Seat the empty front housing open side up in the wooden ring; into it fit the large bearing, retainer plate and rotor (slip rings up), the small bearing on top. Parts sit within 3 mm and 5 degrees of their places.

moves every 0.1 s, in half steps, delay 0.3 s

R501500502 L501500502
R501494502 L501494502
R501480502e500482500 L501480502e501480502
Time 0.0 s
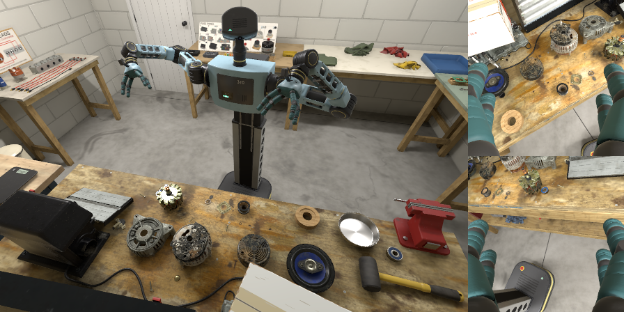C544 R371634513522560423405532498112t519434631i519566631m481566631r481434631e412626604 L533611415451558435428515568112t519566631i519434631m481434631r481566631e613633462

R501460502e500462500 L501462502e500464500
R501448502e500446500 L501448502e497452497
R501446502e501444502 L501446502e497450497
R503456500e501454502 L503456500e499456498
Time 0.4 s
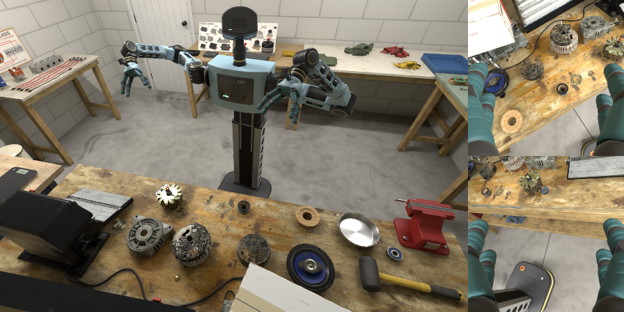C544 R371632513522560423405532498112t519434631i519566631m481566631r481434631e412624604 L533609416451558435428515567112t519566631i519434631m481434631r481566631e614630462

R501472502 Le500476500
L500488500
R500494500
hold
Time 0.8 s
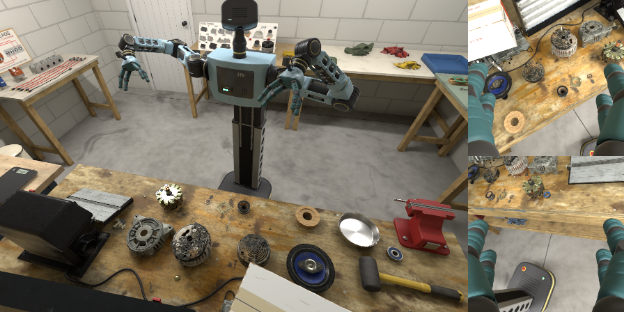C544 R371625513522560423405532498112t519434631i519566631m481566631r481434631e412616604 L533601416451558435428515567112t519566631i519434631m481434631r481566631e613623462

hold
hold
B501500500
B507499503
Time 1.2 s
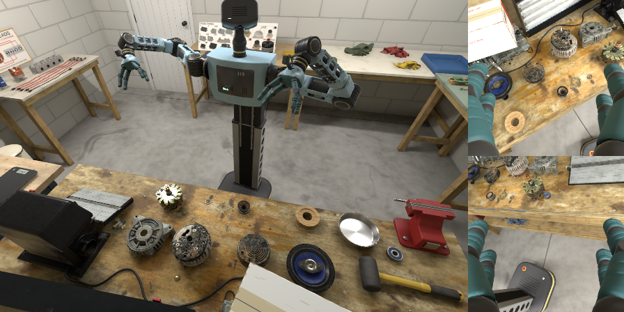C544 R371624513522560423405532498112t519434631i519566631m481566631r481434631e412616604 L533601415451558435428515567112t519566631i519434631m481434631r481566631e614622462

B518498508
B530498513
B541497517
B549496521
B555496523
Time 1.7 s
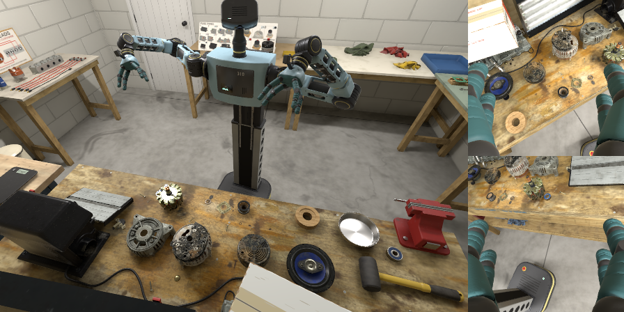C544 R370623509523560423405531496112t519434631i519566631m481566631r481434631e408616596 L533600414452557434427515566112t519566631i519434631m481434631r481566631e612622459

B558496524
B558496524
B554496524
B548497521
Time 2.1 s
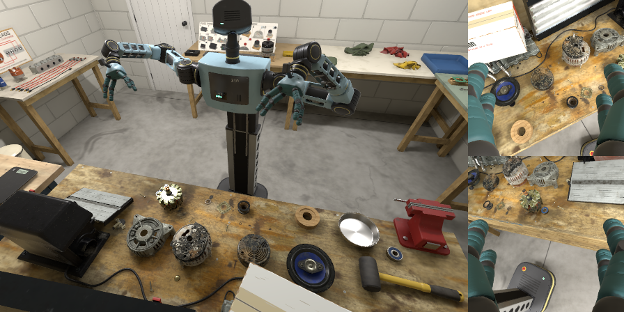C544 R361624479528560425406532491112t519434631i519566631m481566631r481434631e394616570 L530601394456558431423515562112t519566631i519434631m481434631r481566631e607622445

L505498506 B540497517
B530498513
B518499508
hold
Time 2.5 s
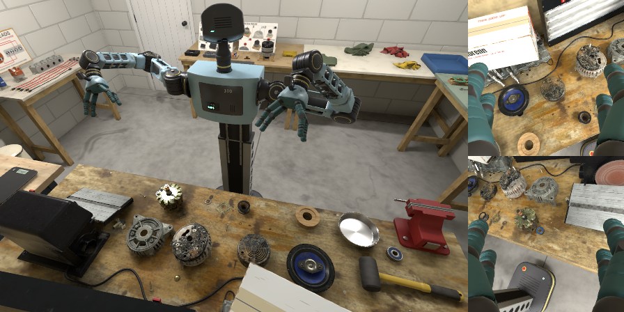C544 R356624449532560427406532485112t519434631i519566631m481566631r481434631e383616544 L530601375461558429419515557112t519566631i519434631m481434631r481566631e603622433

hold
hold
hold
hold
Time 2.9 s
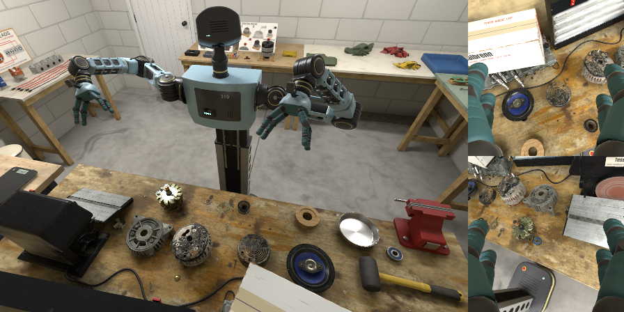C544 R355624441534560428407532483112t519434631i519566631m481566631r481434631e381616539 L530601370462558428418515555112t519566631i519434631m481434631r481566631e602623430

hold
hold
hold
hold
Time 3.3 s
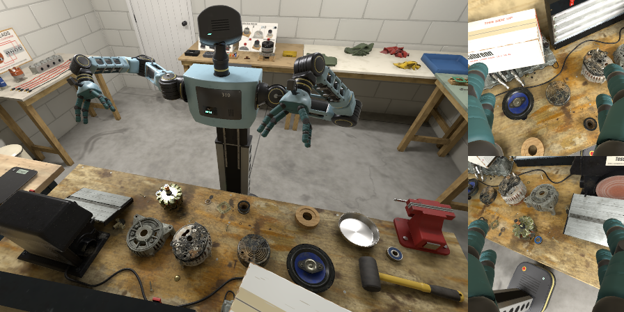C544 R355624442534560427407532483112t519434631i519566631m481566631r481434631e381616538 L530601372462558428418515555112t519566631i519434631m481434631r481566631e602622431

Rt500504500i500500499m500509496
Ri500493502m500514493
Ri500485504m500514493
Ri500485504m500513492
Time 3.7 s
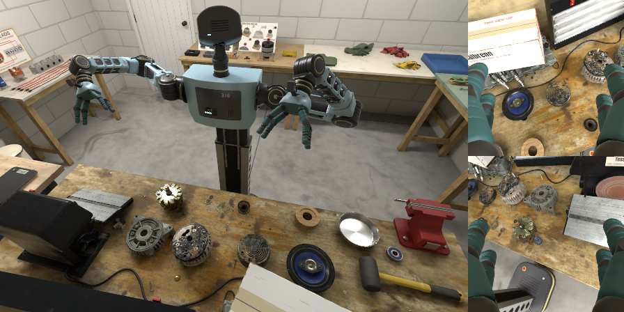C544 R355624441534560427407532483112t519434631i519566631m481566631r481434631e381616538 L530601371462558428418515555112t519566631i519434631m481434631r481566631e602622430

Ri500485503m500513491
Ri500485502m500512491
Ri500485502
Ri500485501m500505496
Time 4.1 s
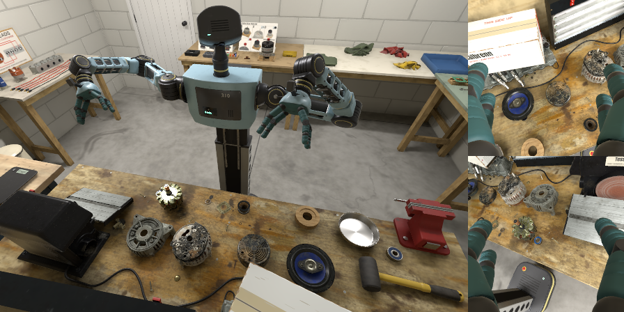C544 R355624441534560427407532483099t519438631i519553634m481581624r481434631e381616538 L530601371462558428418515555112t519566631i519434631m481434631r481566631e602622430

Ri500485500m500503498
Ri500485500
Ri500485499
Ri500485498
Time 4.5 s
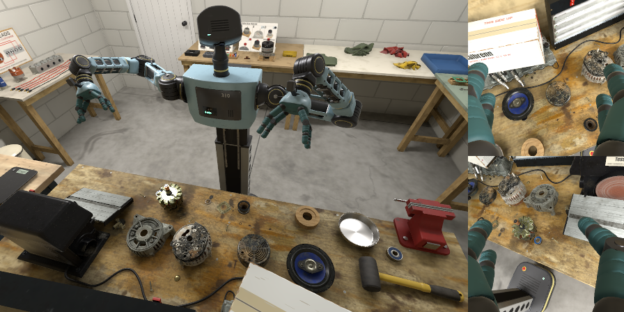C544 R355624441534560427407532483083t519438631i519537636m481591616r481434631e381616538 L530601371462558428418515555112t519566631i519434631m481434631r481566631e602622430

Rm500501499
Ri500492498
Ri500494498
Ri500495498m500501499
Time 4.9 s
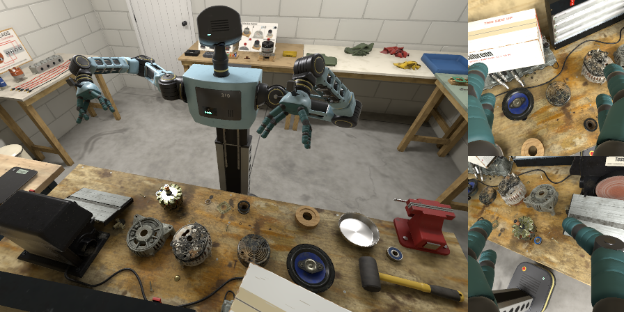C544 R355624441534560427407532483066t519438631i519521635m481592615r481434631e381616538 L530601371462558428418515555112t519566631i519434631m481434631r481566631e602622430

Ri500496498
Ri500497498
Ri500498498
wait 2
R515508487501494507500
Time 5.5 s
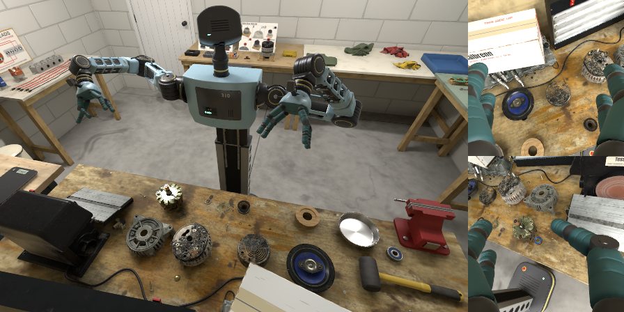C544 R355624441534560427407532483056t519438631i519511631m481593614r481434631e381616538 L530601371462558428418515555112t519566631i519434631m481434631r481566631e602622430

R527520470502490514500
R542536448504482523500
R554546431503478529500
R563554420503474534500
R568558416503472537500
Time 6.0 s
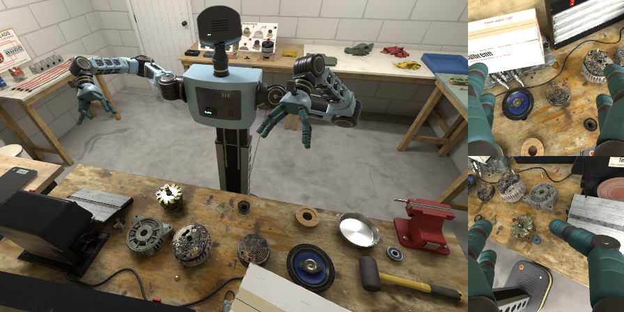C544 R358627438533563429406526479056t519438631i519511631m481593614r481434631e380615537 L530601371462558428418515555112t519566631i519434631m481434631r481566631e602622430

R571560413504470539500
R571562413504470539500
R572562412504470539500
R572560412501470538500
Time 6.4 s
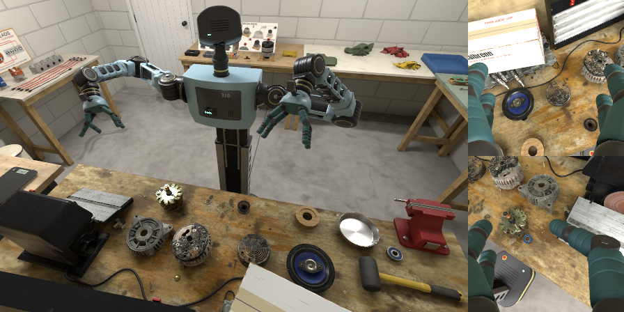C544 R368636425530570436407509465056t519438631i519511631m481593614r481434631e374614531 L530601371462558428418515555112t519566631i519434631m481434631r481566631e602622430

R572560412501470538500
R572560412501470538500
R572560412502470540500
R571560411502470540500
